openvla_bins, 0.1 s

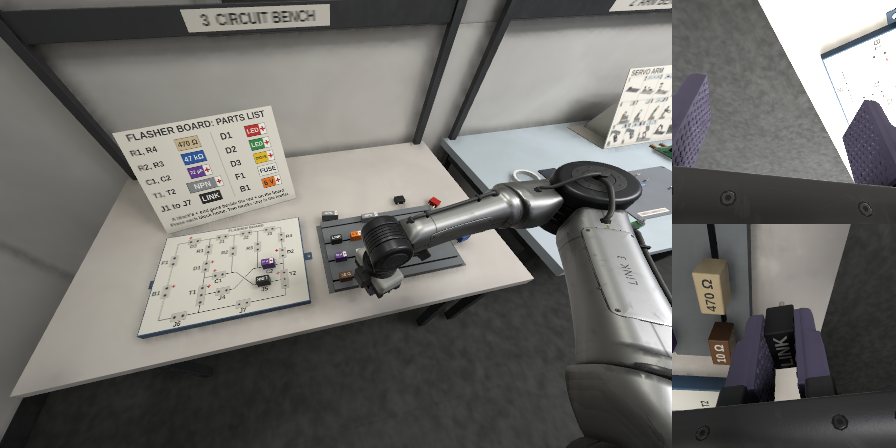R 87 140 524, 0 62 79, 46 70 -55, 17. L -564 131 274, 0 62 79, 43 -71 56, 94. Base. Head -25 52. Camera 562, 0 -62 -79

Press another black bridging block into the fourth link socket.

106 127 127 128 130 131 0 128 128 128 128 128 128 255 128 128 128 128 128
